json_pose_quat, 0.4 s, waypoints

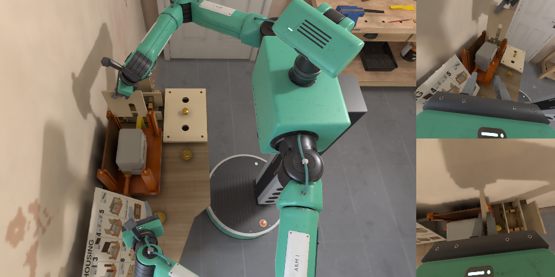R 668 -135 375, 57 -1 -82, 0 -100 1, 7. L 546 304 368, 27 -80 -53, -95 -32 0, 40. Base. Camera 371 506 1283, -6 -44 -90, -100 3 5
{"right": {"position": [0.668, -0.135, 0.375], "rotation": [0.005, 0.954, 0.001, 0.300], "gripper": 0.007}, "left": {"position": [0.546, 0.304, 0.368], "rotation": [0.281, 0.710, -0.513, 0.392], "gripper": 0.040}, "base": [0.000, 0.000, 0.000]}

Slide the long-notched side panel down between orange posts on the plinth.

{"right": {"position": [0.668, -0.135, 0.276], "rotation": [-0.003, 0.953, -0.005, 0.302], "gripper": 0.000}, "left": {"position": [0.545, 0.304, 0.368]}}
